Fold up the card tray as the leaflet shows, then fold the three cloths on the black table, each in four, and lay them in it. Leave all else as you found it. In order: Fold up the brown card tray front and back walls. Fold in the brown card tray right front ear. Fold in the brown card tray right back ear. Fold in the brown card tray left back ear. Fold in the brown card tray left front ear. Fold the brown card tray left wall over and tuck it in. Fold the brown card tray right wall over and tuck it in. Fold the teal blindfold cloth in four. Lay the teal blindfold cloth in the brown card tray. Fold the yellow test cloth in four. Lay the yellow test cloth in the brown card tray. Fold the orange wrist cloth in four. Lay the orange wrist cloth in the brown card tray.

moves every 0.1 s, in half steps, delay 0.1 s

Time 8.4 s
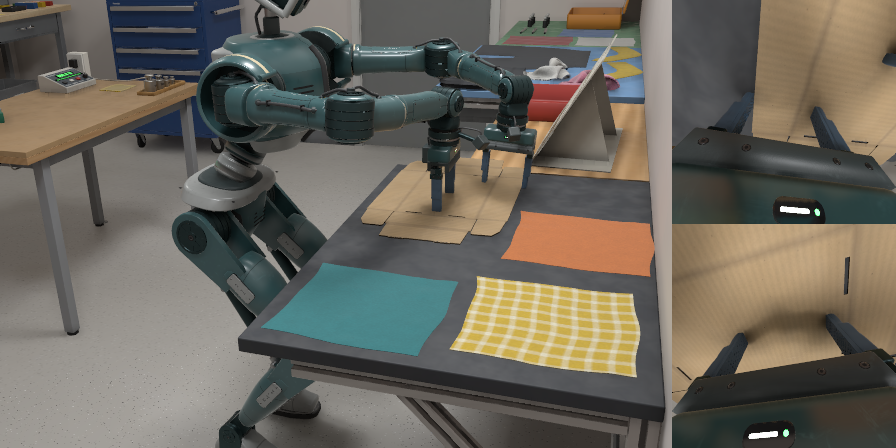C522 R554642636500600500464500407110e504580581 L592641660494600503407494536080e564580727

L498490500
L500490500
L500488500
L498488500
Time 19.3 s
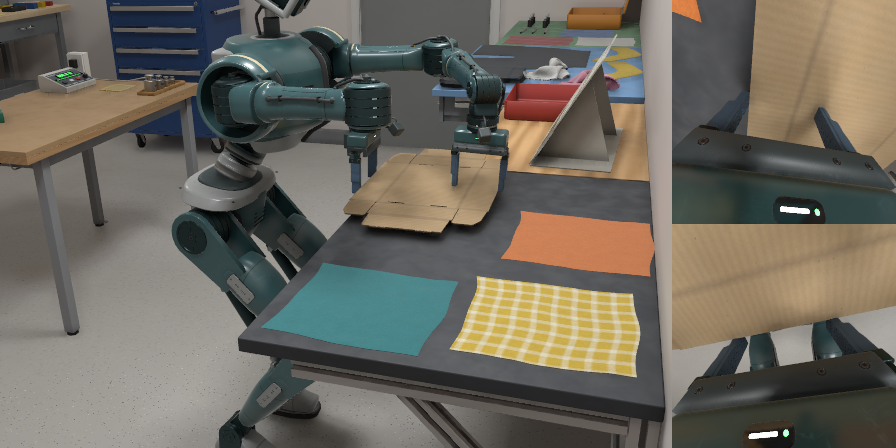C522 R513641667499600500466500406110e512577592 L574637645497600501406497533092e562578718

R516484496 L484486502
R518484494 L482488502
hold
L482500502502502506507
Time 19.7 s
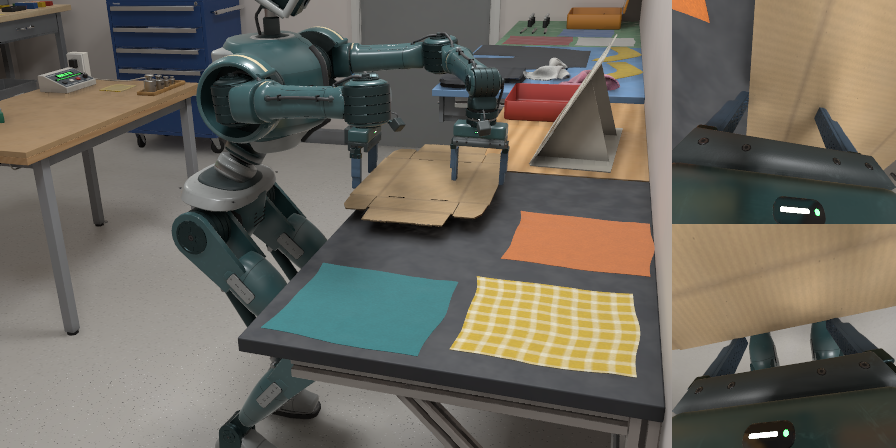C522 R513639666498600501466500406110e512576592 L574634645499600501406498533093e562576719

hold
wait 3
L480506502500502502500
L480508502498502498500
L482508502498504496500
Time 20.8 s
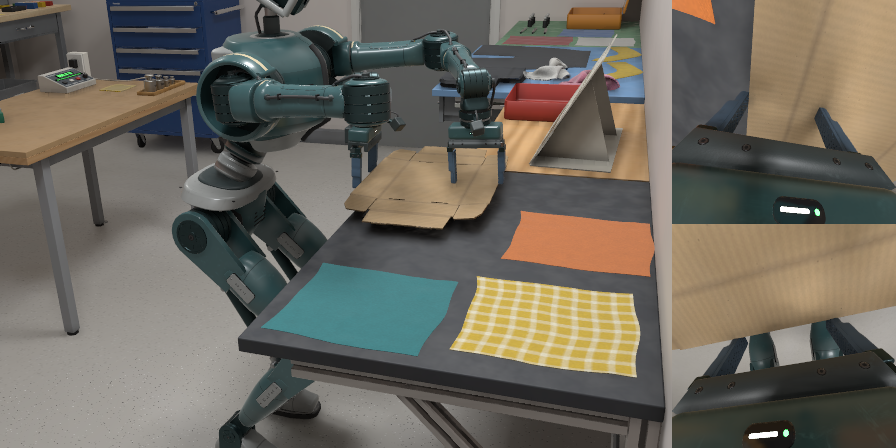C522 R513638666497600501466500406110e512575592 L574635645508600497406508533093e563574721

L482508500498502494500e502502510
L484506502496502494500e502498506
L484508502496502494500e502500510
Le500500502
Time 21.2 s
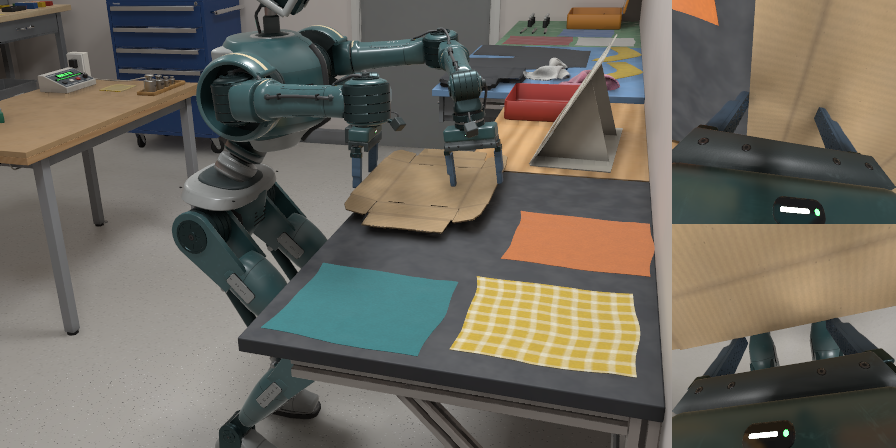C522 R513639666498600501466500406110e512576592 L574636645515599494407516533092e563573723

hold
hold
L486502500
hold
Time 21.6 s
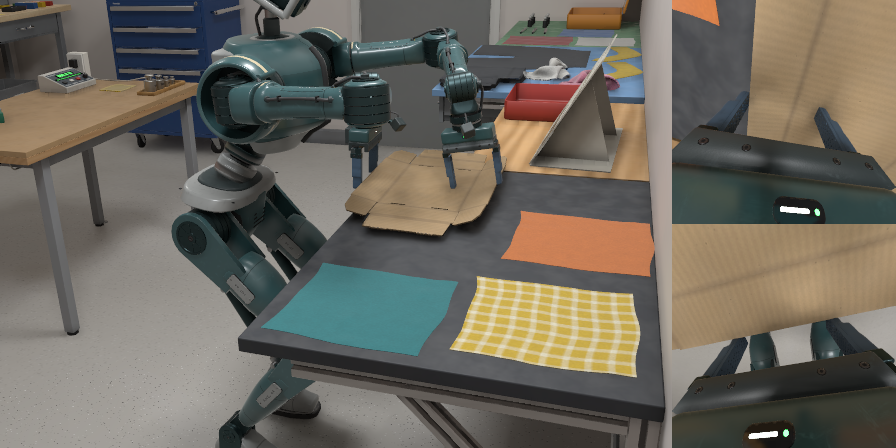C522 R513639666498600501466500406110e512576592 L574636645517598493407519532092e563573724

R518498496 L484504500
R520498494 L482504502
R520496494 L480502504
R520494494 L480498504502502504500
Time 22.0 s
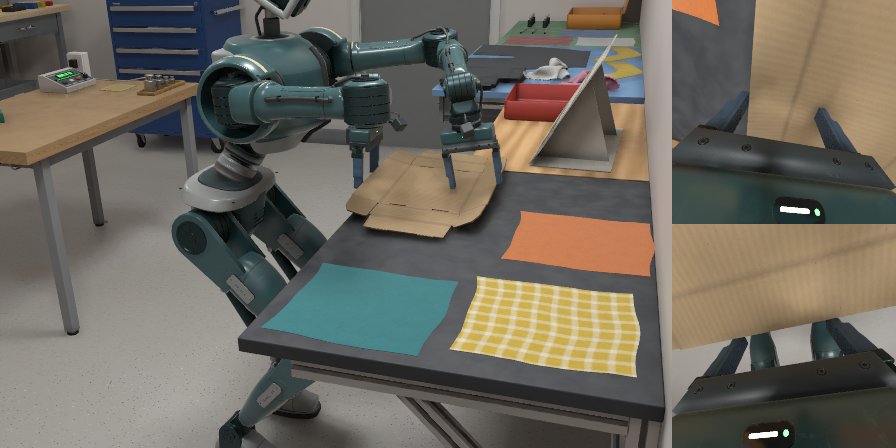C522 R515638666499600500466500406110e512576591 L572637645517598493407518533090e563573724

R508494498 L494492502
R506492498 L494492500
R504492498 L494492502
R504492498 L496492502
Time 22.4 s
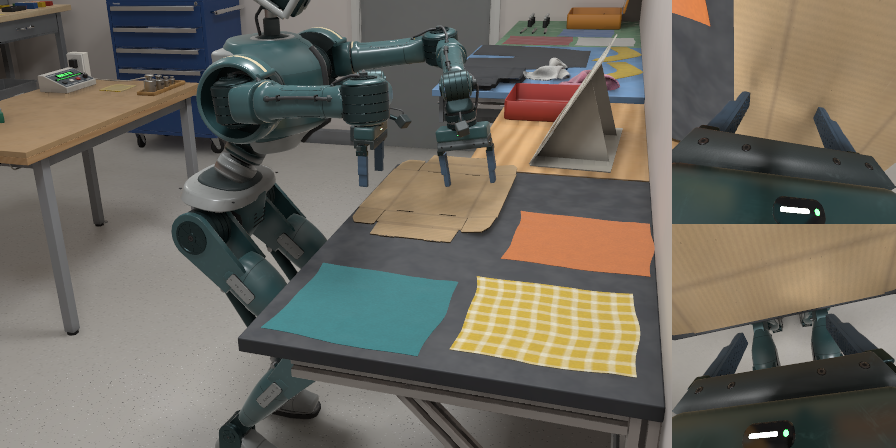C522 R517637665500600500466500406110e511575591 L570635646516598494407517533090e563573724

R506494498 L496494502
R506494496 L494494502
R506494496 L492492504
R508492498 L494492504
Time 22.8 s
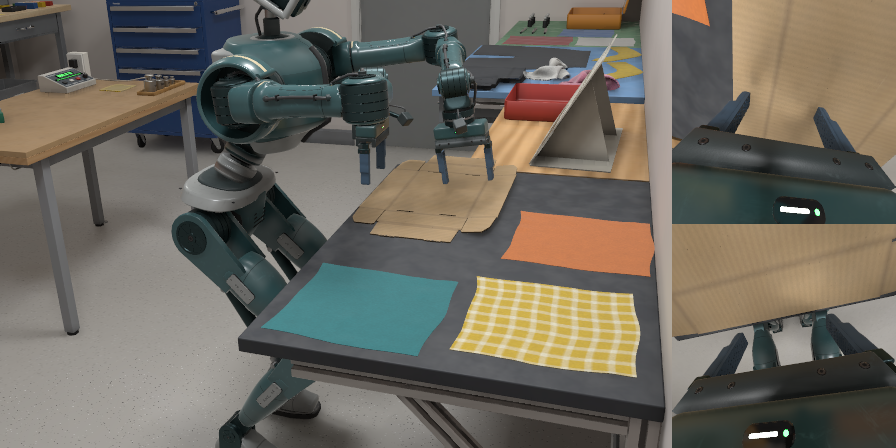C522 R518636664500600500466500406110e511574590 L569634646516598494407517533090e563572724

L496496502
hold
hold
R500500500
R498502500 L504500498500500500492
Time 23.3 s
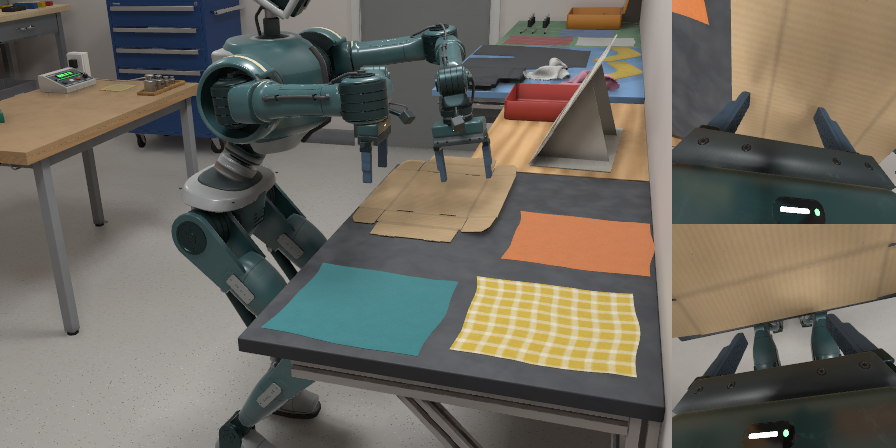C522 R519635664500600500466500406110e511574590 L568633647516598494407517533090e563571725

R488506504 L520502492502500506500
R478512508 L538504484506500514484
R472516510 L548504482508500518500
R472516510e508502514 L548504482508500518492
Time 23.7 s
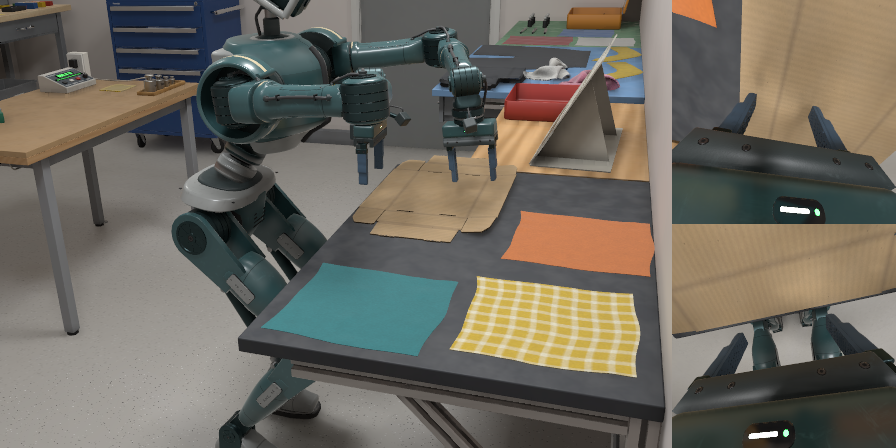C522 R516636665500600500466500406110e511574591 L574633644510599497406510534073e563573722

R484520506e506504510 L548502482506500518500
R494524502 L546504482506500516494
R498528500 L532514488504500512500
R500526500 L516518494504500510496
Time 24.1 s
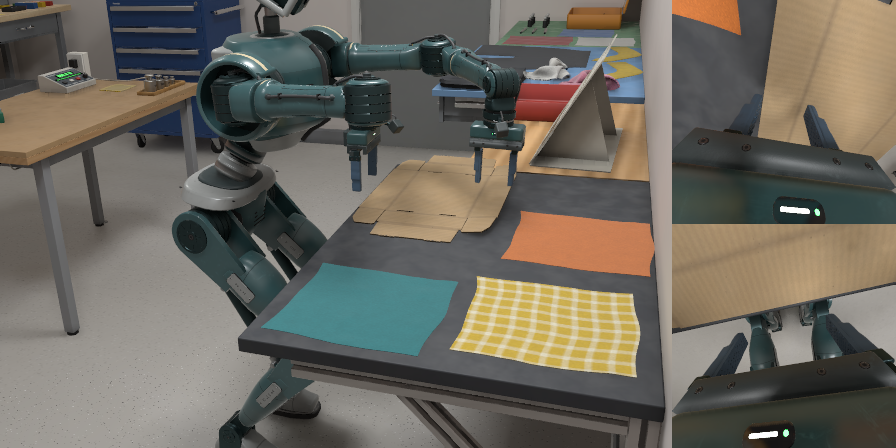C522 R513641667500600500466500406110e512576592 L583634641497600502406496534060e560576712

R500528500 L510522498504500508500
R500524500 L508522498502500508495
R500516500 L506524498502500508500
L504520498504500508500
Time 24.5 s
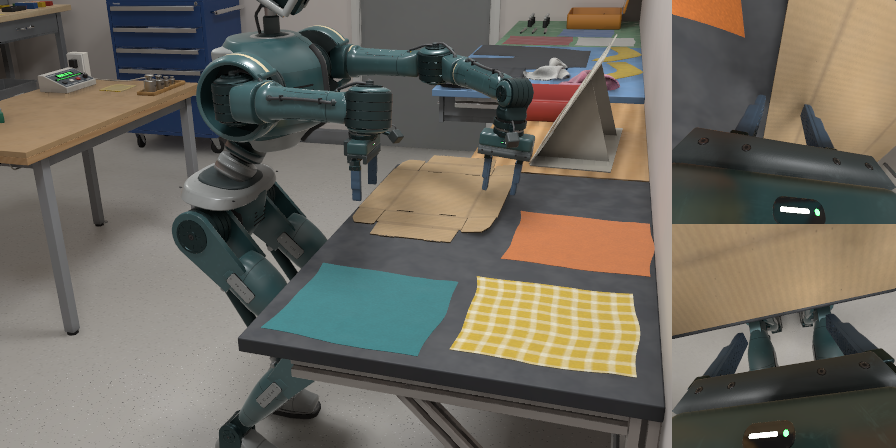C522 R513646666500600500466500406110e513579593 L585639640490599504407489534051e558580706

L498514500
L490504504
L484500508
L482500508
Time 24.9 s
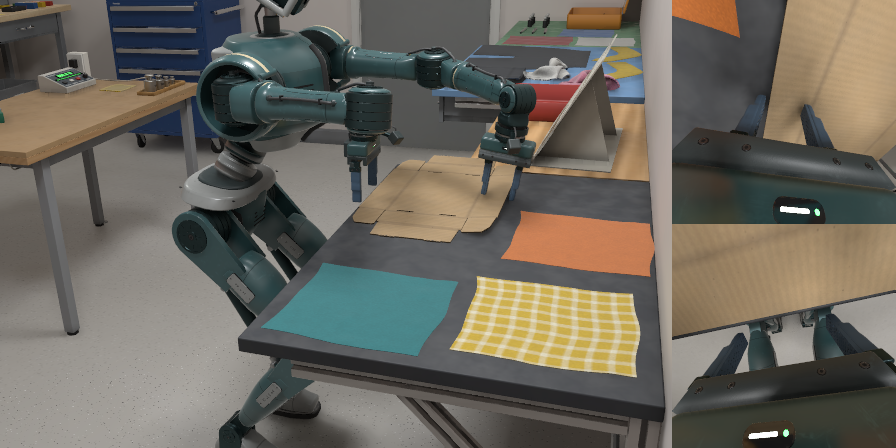C522 R513647667500600500466500406110e513580593 L584641640487599505407486534051e557582704

L482500506
L482500506
L482498506
L484498508
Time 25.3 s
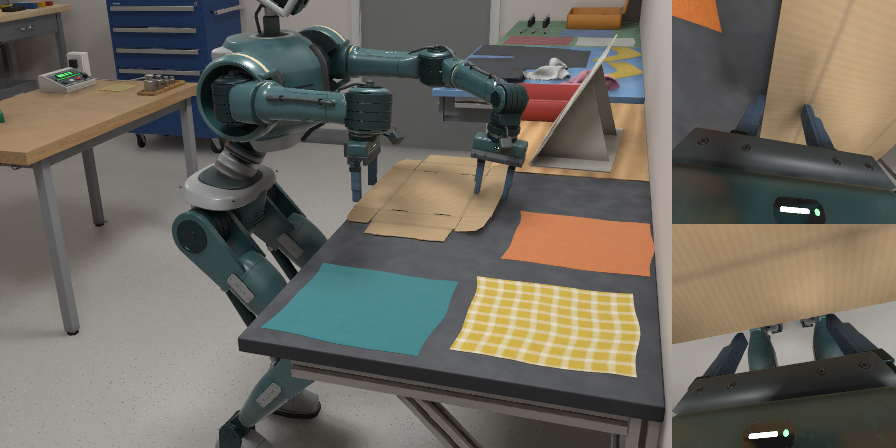C522 R513647667500600500466500406110e513580593 L580641642487599505407486534051e559582708

hold
hold
hold
R502498500 L496500500
R504496500 L494498502
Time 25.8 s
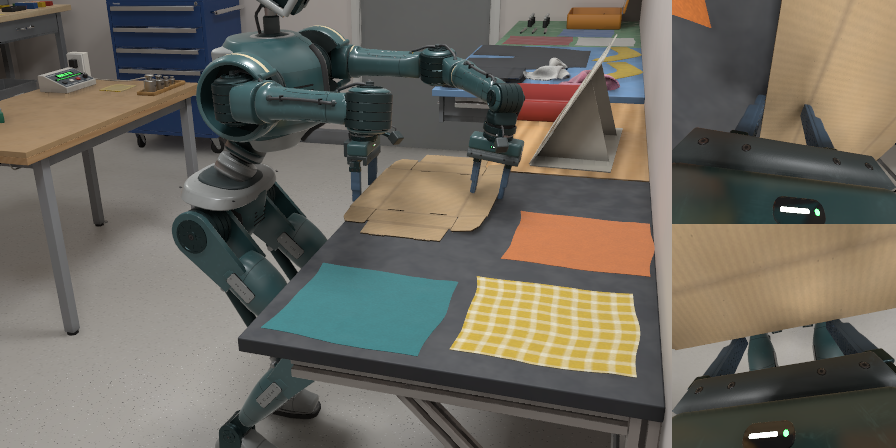C522 R513647667500600500466500406110e513580593 L579641643487599505407486534051e560582710

R506492498 L494494502
R508490498 L492490502
R510486498 L488490502
R512482496 L486490502
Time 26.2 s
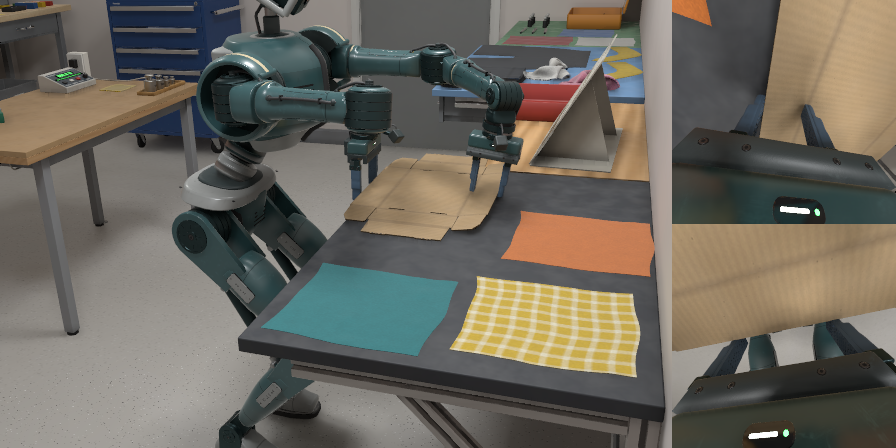C522 R513646666499600500465500406110e513579592 L579640643488599505407487533052e560581711

R514482496 L486488502
R516482494 L484486502
R518480494 L482486502e500484506
R520480494 L480486502e500486508
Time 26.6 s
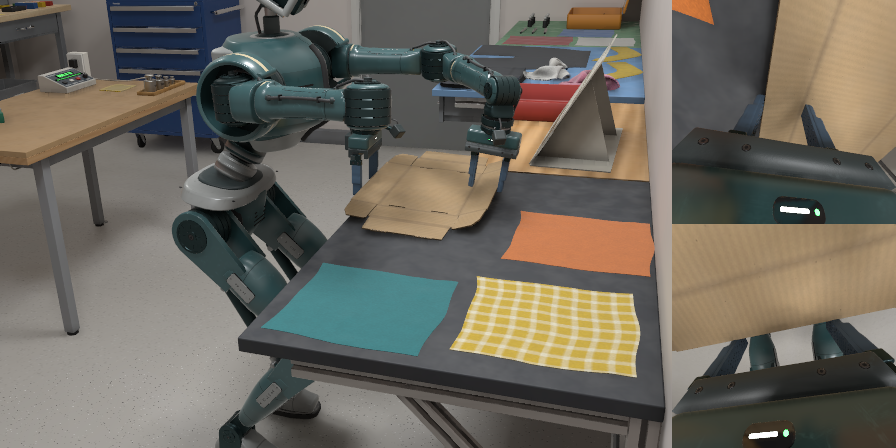C522 R513642666498600500466500406110e512577592 L578637643489599505406488533053e560580712

R522480494 L478488504
R524480492 L476488504
R526484492 L476492504
R526486492 L474494504
